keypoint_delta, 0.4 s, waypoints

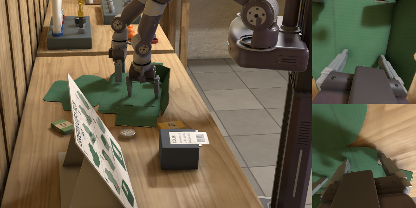R -138 749 1922, 0 100 -7, 6 7 100, 94. L -34 750 1734, 4 97 25, 99 0 -15, 94. Base. Camera 1568, 1 42 91, 100 -2 0

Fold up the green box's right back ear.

R499501489499501501499501501 L500511501502499503502500503 B500500500
